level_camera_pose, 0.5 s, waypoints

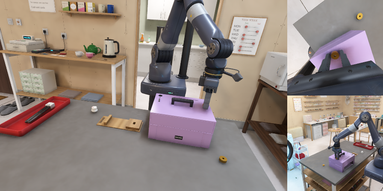R 277 279 603, 0 100 1, -40 0 -92, 32. Base. Camera 1290, 2 39 92, 100 -6 0
R569570401500600501460500408032 B500500500

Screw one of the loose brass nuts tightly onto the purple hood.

R569570401500600501569501428032
